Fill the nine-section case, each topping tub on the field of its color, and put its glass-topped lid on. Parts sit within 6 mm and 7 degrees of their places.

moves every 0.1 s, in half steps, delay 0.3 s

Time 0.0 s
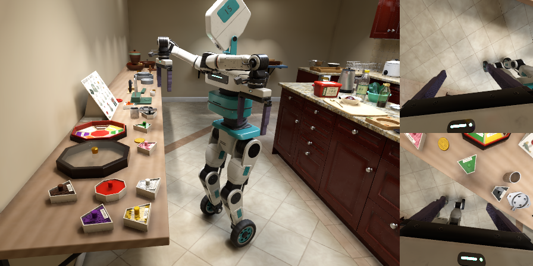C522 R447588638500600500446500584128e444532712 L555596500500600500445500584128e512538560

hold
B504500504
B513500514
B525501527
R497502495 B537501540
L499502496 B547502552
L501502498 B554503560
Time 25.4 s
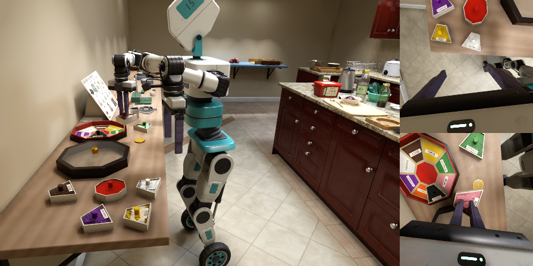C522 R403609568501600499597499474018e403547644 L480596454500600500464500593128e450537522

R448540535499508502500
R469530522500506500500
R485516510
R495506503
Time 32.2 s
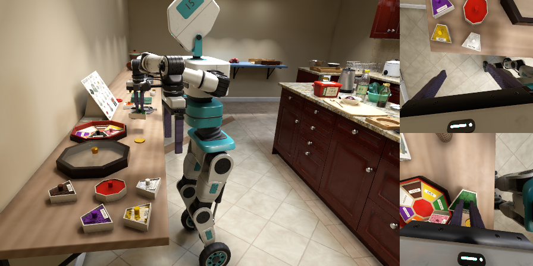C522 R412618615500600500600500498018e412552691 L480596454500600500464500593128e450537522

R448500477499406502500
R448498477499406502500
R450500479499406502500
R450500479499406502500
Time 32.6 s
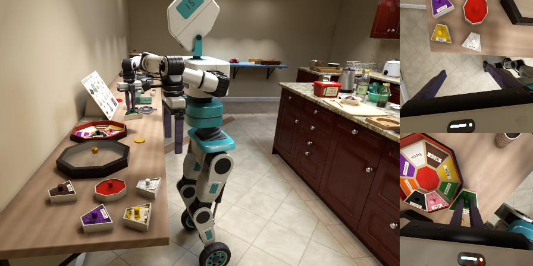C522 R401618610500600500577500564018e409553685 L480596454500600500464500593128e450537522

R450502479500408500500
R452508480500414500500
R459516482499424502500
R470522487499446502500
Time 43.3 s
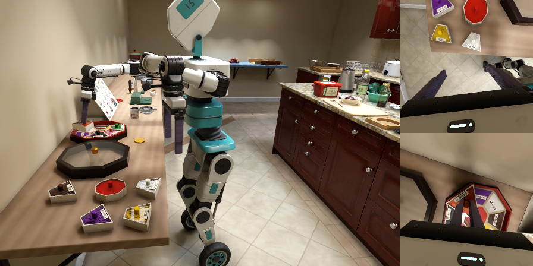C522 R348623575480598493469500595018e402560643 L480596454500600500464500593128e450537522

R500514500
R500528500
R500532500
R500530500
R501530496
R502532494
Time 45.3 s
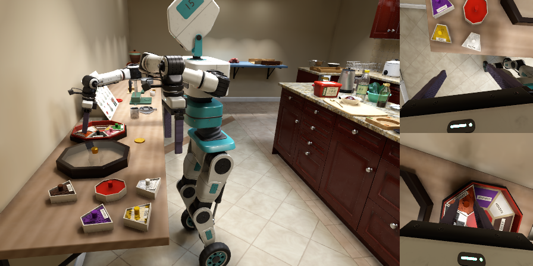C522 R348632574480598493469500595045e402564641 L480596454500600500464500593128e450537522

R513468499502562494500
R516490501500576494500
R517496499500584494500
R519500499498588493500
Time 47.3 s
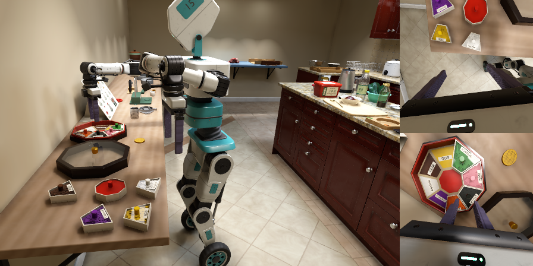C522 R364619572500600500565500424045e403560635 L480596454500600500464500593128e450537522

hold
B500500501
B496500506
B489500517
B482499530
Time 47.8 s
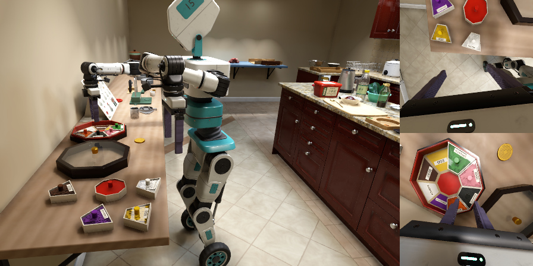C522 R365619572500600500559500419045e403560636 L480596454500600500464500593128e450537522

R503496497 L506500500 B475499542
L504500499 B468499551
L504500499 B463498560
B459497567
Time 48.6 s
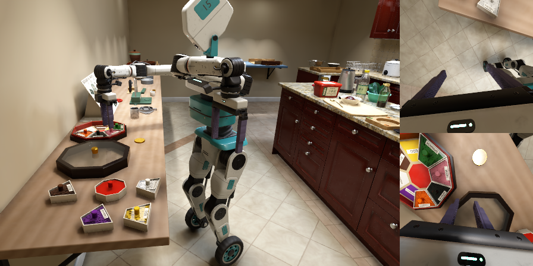C522 R393619548500600500576500435045e416560619 L532596460500600500443500582128e487537519

R500498500 B458497570
B461497565
B465498558
B471499549
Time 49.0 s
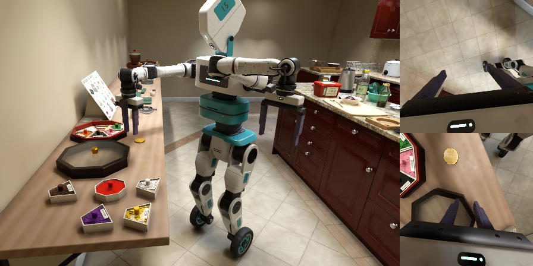C522 R426619531500600500589500454045e432560605 L582596477499600500426499567128e525537524

R498500501 B477499538
B484499526
R496502501 L496500499 B491500514
R496502501 L495500496 B500500507
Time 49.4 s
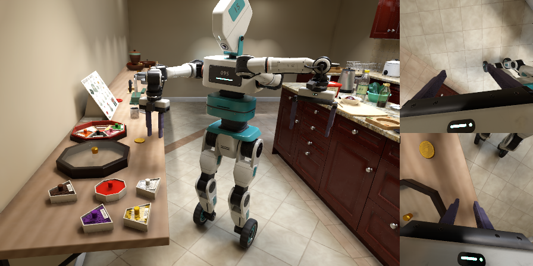C522 R455619524500600500596500471045e447560598 L618596499499600500415499553128e552537535

B511500512
B523501526
R502504494 L501502498 B535502540
B545502552
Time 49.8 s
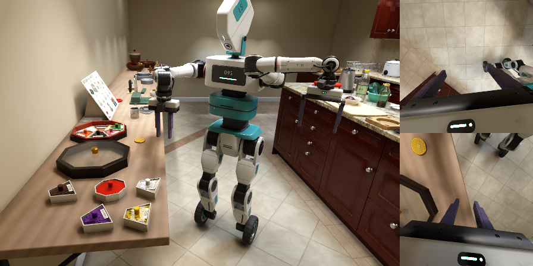C522 R462619523500600500597500476045e450560596 L627596507499600500412499548128e560537539

R503502497 L502502499 B552503561
B557503567
B560504570
B560504571
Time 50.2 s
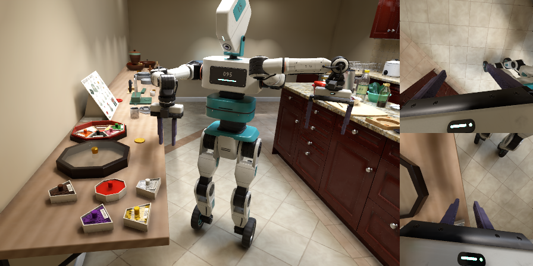C522 R470619499500600500599500487045e450560571 L635596502500600500407500538128e565537527

B558504568
B552503562
B545503553
B535502541
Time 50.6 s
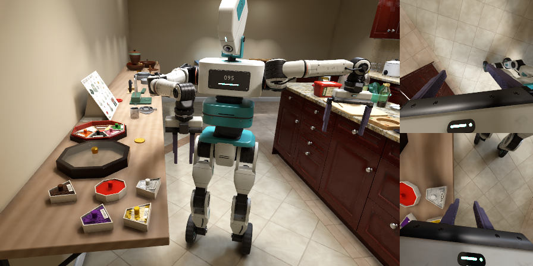C522 R492619460500600500600500509045e457560526 L652596498500600500401500517128e578537507

B524501528
R497498503 L498498501 B512500514
R495498503 B505500500
L498498501 B508500486
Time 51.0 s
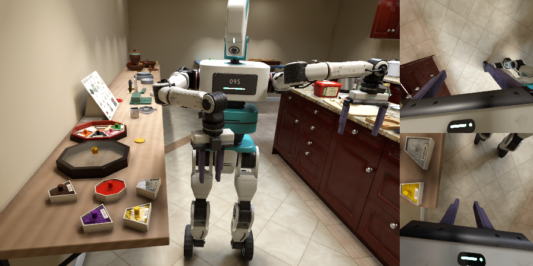C522 R514619432500600501597500525045e469560492 L666596497499600500400499500128e592537493

R498500499 B518499472
L498502493 B529499459
R495504496 B537498448
B543498440
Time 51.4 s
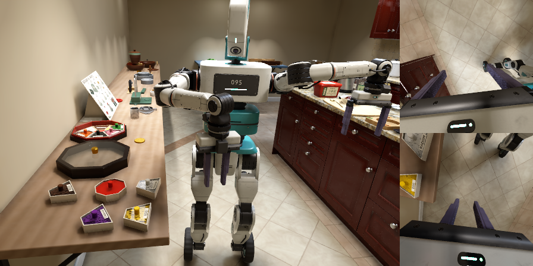C522 R515619428500600500597500526045e469560487 L667596494499600500400499500128e592537489

L498498499 B547497433
L499500498 B549497429
R498502499 B550497427
B550497429
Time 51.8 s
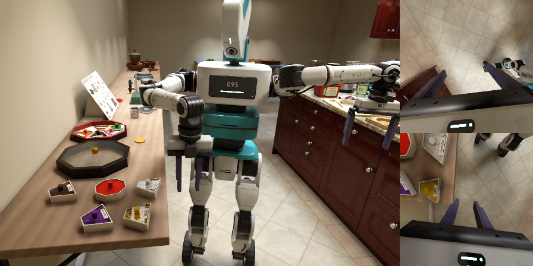C522 R491619419500600500599500511045e455560484 L651596460499600500401500515128e577537467

B547497433
B542497439
B536498447
B529498458
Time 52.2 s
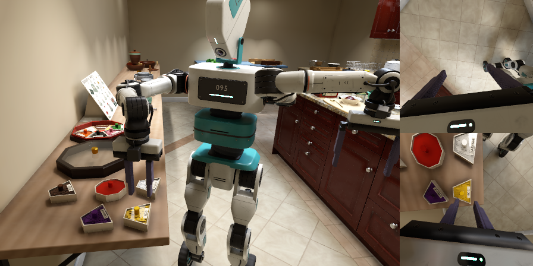C522 R455619412500600500599500488045e434560483 L620596416500600500407500537128e550537440

R502498501 B520499470
R504498499 L503498503 B511500484
L505498504
L506500502
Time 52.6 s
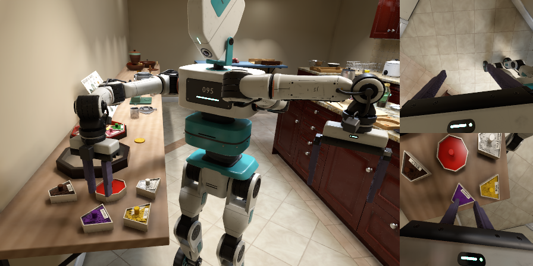C522 R427619412500600500596500472045e418560486 L591596389500600501414500551128e526537424

hold
hold
hold
hold
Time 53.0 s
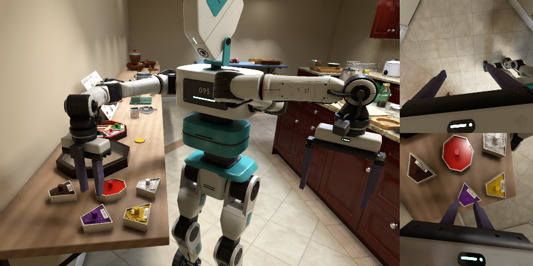C522 R424619412500600500595500470045e416560486 L586596385500600500416500554128e522537422

hold
R500530494
R499558489
R499562489
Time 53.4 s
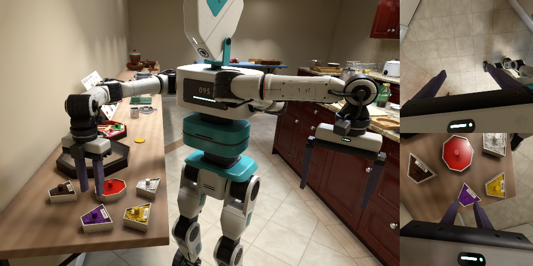C522 R423619412500600500595500470045e416560486 L586596385500600500416500554128e522537422

R500550494
R501550498
R499550498498500499468
R498538499
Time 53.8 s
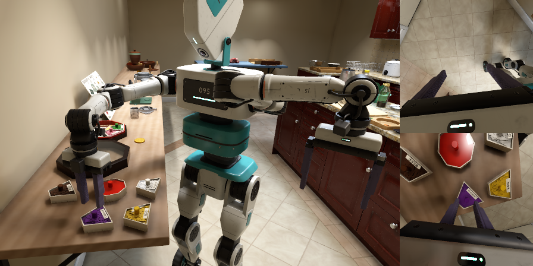C522 R423630410500600500595500469045e418564485 L586596385500600500416500554128e522537422

R500520500
hold
hold
R500500500
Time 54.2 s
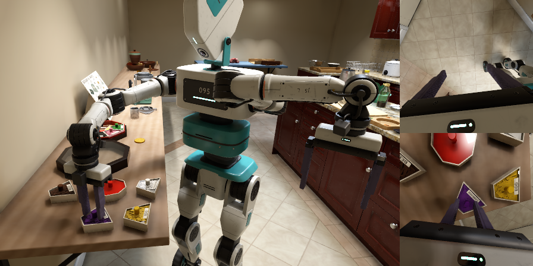C522 R423639410500600500595500470032e419569485 L586596385500600500416500554128e522537422

hold
R500500500500500500493
R500500500500500500504
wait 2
R500478500
R500452500
R499422502500502500500
R495408511502506501500
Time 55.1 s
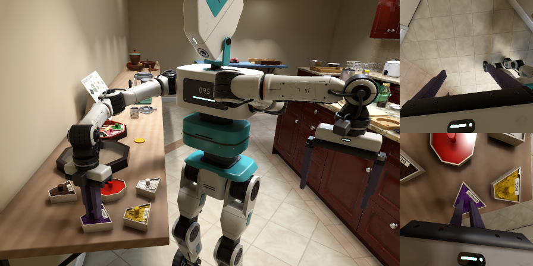C522 R423639410500600500595500470018e419569485 L586596385500600500416500554128e522537422

R484424533502518501500
R472454561500534500500
R457482592500550500500
R446494615501562498500
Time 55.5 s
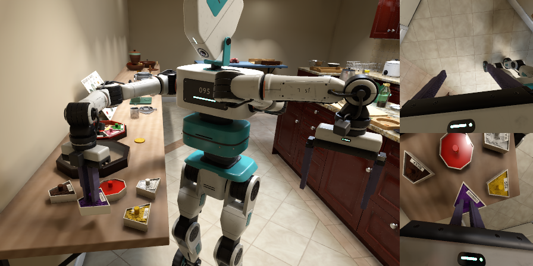C522 R422622412500600500594500466018e417562486 L586596385500600500416500554128e522537422

R440500626501568498500
R440502628502572499500
R440502628502572499500
R440502628502572499500
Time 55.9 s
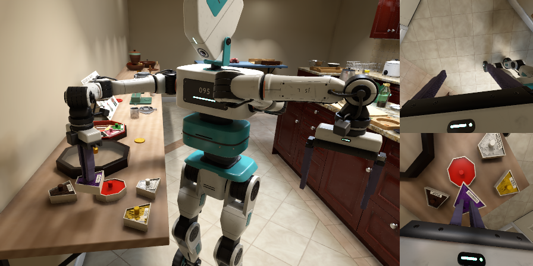C522 R412618433499600499573500431018e402561504 L586596385500600500416499554128e522537422

R439502630502572499500
R439500630501572498500
R439500630501572498500
R440500628502572499500
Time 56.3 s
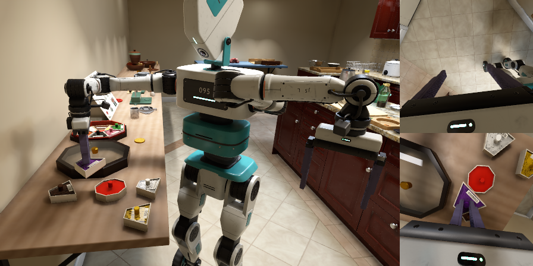C522 R399618461499600499526499404018e392563532 L586596385500600500416499554128e522537422

R438502628502570499500
R438500628502570501500
R440500628502570501500
R440500626502570501500
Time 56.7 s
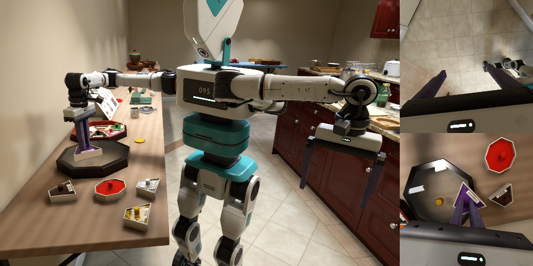C522 R385618490500600499472499404018e393562561 L586596385500600500416499554128e522537422

R440500626500572500500
R440498626500572500500
R440498628502570501500e542496556
R440500628502570501500e538496542
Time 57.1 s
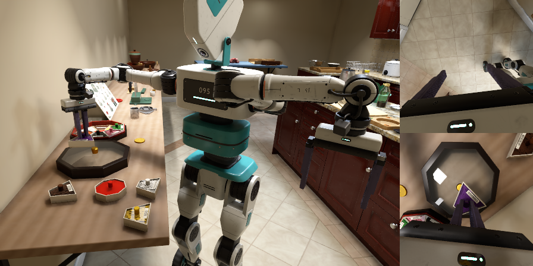C522 R370618521500600499421499439018e405557588 L586596385500600500416500554128e522537422

R439500626502570501500e532496534
R439500626502570501500
R439500626502570501500
R440500626502568501500
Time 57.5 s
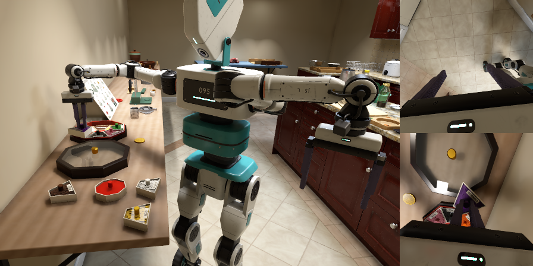C522 R358618547500600500402500482018e412556597 L586596385500600500416500554128e522537422

R446506615501564502500
R451516598501556502500
R463522570502540501500
R477524543502524501500
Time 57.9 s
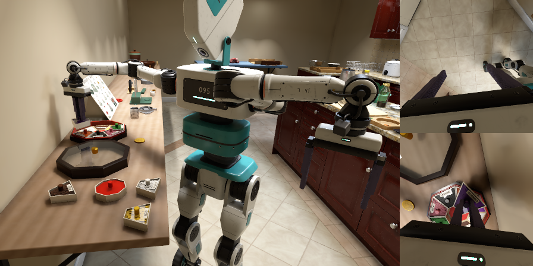C522 R345618574501600499406501535018e415555600 L586596385500600500416500554128e522537422

R488516519502510501500
R496506505
hold
R501502498500500500500
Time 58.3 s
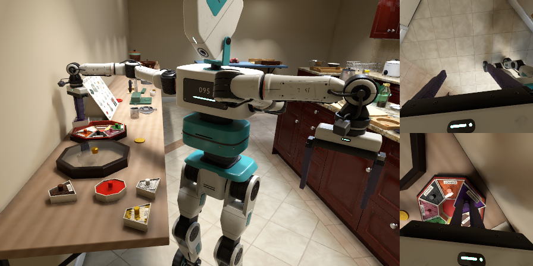C522 R338623589500600500419500559018e413555598 L586596385500600500416500554128e522537422

R500500500
hold
hold
hold
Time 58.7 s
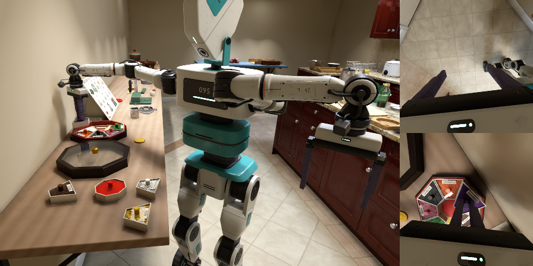C522 R338624589500600500420500559018e412555597 L586596385500600500416500554128e522537422

R500514500500502500500
R501526502e503510503
R501530502
R501528498
R497532495
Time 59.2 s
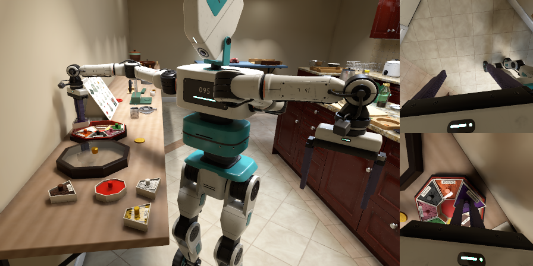C522 R338626589500600500420500560018e412555597 L586596385500600500416500554128e522537422

R494532492
R495530494
R499524498502498501526
R498516499
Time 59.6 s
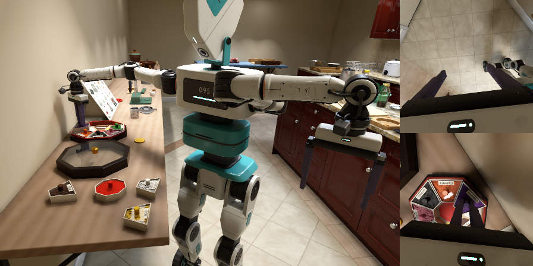C522 R338633589501600500420500560018e412557597 L586596385500600500416500554128e522537422

R501508498500500500500
R500504500
hold
R500500500
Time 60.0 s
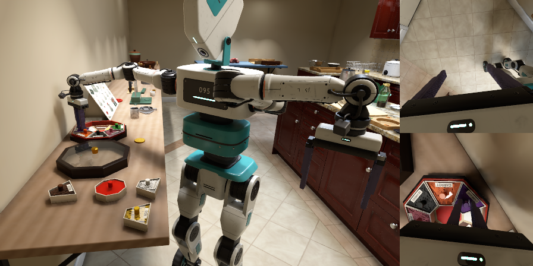C522 R337638588500600501420500559037e410557595 L586596385500600500416500554128e522537422

hold
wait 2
R500478500
R501456498
R504444487500496500500
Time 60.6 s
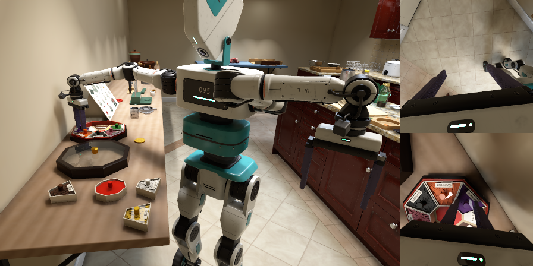C522 R337638588500600501420500560044e410557595 L586596385500600500416500554128e522537422

R507446469498492499500
R515466435498486501500
R522488402498480501500
R528498381498474501500e497508497
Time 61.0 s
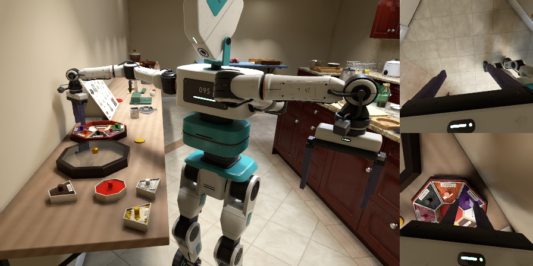C522 R338628586500600500418500558044e411556596 L586596385500600500416500554128e522537422

R534500368496472501500
R537500365496472501500
R538500367496470501500
R539500366496470501500
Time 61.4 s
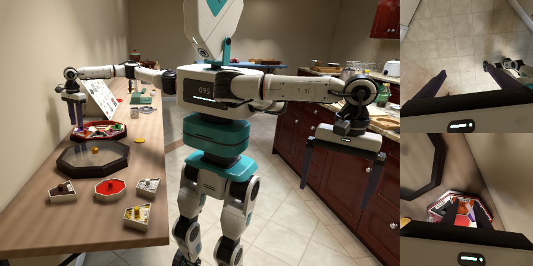C522 R343625563499600498410499544044e412556597 L586596385500600500416500554128e522537422

R541500366496470499500
R544500369494470498500
R548500370494472498500
R550498371494472500500
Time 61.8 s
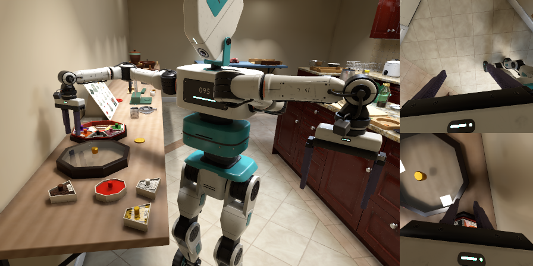C522 R352625533498600496402499522044e407557591 L586596385500600500416500554128e522537422

R552500371496470501500
R556500372496470499500e466508424
R560500374496472499500
R561498376494472500500
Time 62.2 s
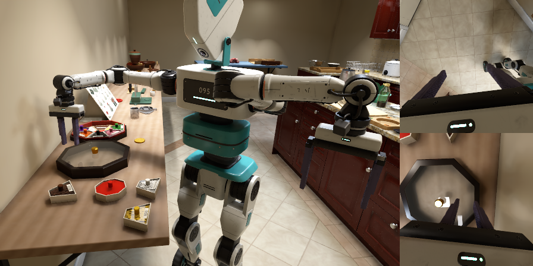C522 R362625505500600492400500500044e399560578 L586596385500600500416500554128e522537422

R566500380494470498500
R571500383494470498500
R575500384496470499500
R578498387496472499500e502502401
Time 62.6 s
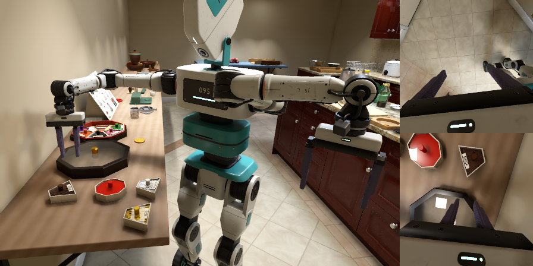C522 R376625477502599490403500477044e392562559 L586596385500600500416500554128e522537422

R584498389494472498500e509500405
R592500398494470498500e516500403
R599500404496470499500e523504405
R605498410497472497500e530508411
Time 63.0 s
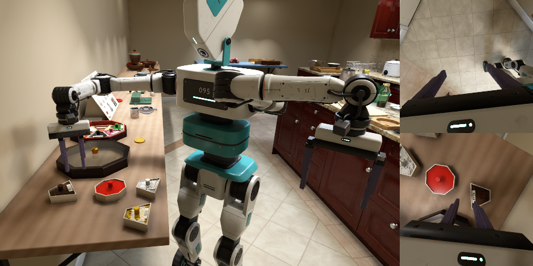C522 R393625451506599488410500456044e391564537 L586596385500600500416500554128e522537422

R611500418495472496500e536506412
R617500428495470496500e540504418
R620500437497470497500e542500427
R620506452497472497500e542502435
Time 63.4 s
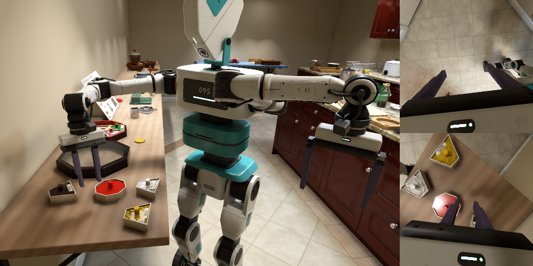C522 R419625428511599488424500435044e399565510 L586596385500600500416500554128e521537422

R614510466496476499500e541510445
R592512479497482497500
R563516489497486497500
R533512495498492499500
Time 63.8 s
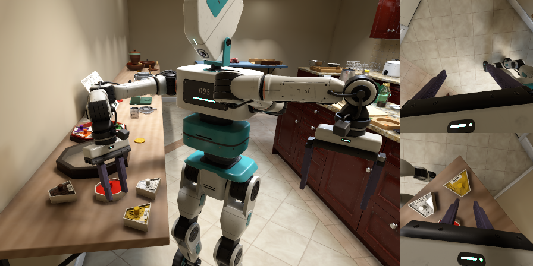C522 R446626417515598489440500420044e409566495 L586596385500600500416500554128e522537422

R513506498
R504502499
hold
hold
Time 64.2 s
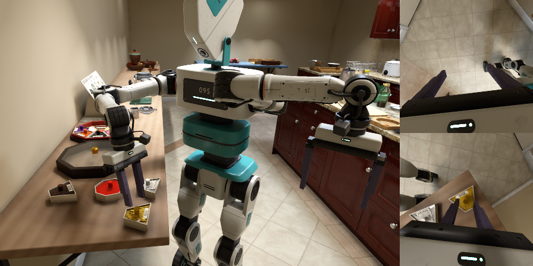C522 R455628416517598489446500416044e412567491 L586596385500600500416500554128e522537422

hold
R500516500
R500532500
R500540500
R499540502500498500469
R499530502
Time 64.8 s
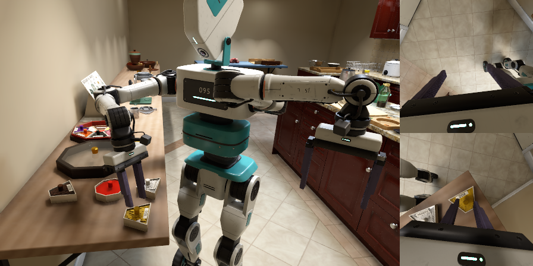C522 R455630415517598489445500416044e412568491 L586596385500600500416500554128e522537422

R500516500
hold
hold
hold
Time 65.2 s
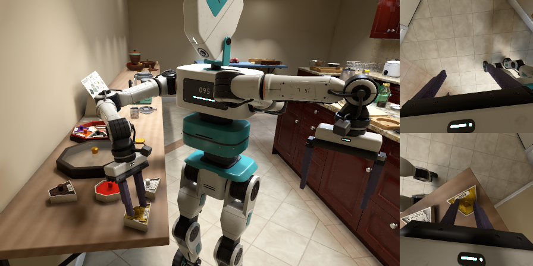C522 R455638416517598489446500416044e412572492 L586596385500600500416500554128e522537422

hold
hold
R500500500500500500493
R500500500500500500504
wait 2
R500478500
R500452500
R498422501
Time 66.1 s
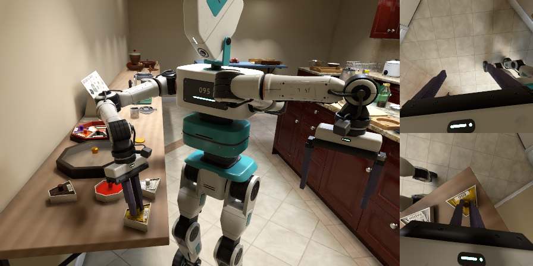C522 R455639416517598489446500416018e413572492 L586596385500600500416500554128e522537422

R495406509
R486424533500496500500
R473456563501490498500
R460480595501486498500
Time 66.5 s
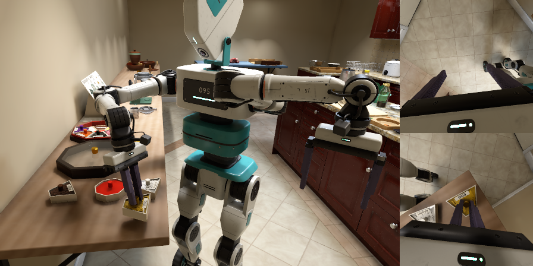C522 R455626416517598488446500416018e412568491 L586596385500600500416500554128e522537422

R450494617502482501500
R446500628502482501500
R445500632502480499500
R447502634502480499500
